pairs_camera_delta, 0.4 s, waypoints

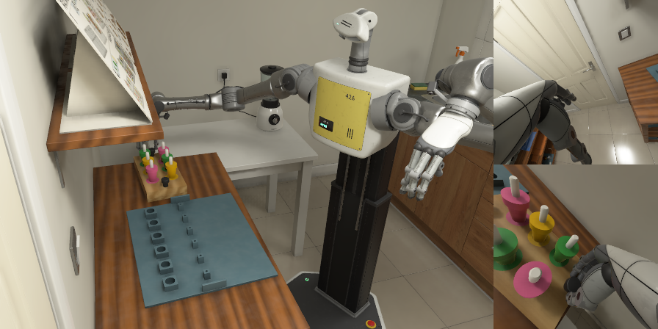R -448 -72 2039, 18 78 59, -83 45 -33, 29, tips 15 28 134, 26 74 135, 7 73 135, -11 43 71. L 373 32 922, -2 87 50, 73 -33 60, 104, tips 9 10 133, 25 -112 135, 7 -113 135, -11 -113 131. Base. Camera 1901, 2 -87 -49

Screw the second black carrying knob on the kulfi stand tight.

R: position x=+0 y=+0 z=+1 rotation rx=-0.7 ry=+32.3 rz=+18.2 grip=-17 thumb thumb_x=+1 thumb_y=+15 thumb_z=-4 index index_x=-1 index_y=-9 index_z=-2 middle middle_x=+0 middle_y=-7 middle_z=-2 ring ring_x=+0 ring_y=+0 ring_z=-6 | L: position x=+1 y=+0 z=+0 rotation rx=+0.0 ry=+0.0 rz=+0.1 | base forward=+0 left=+0 turn_left=+0.0
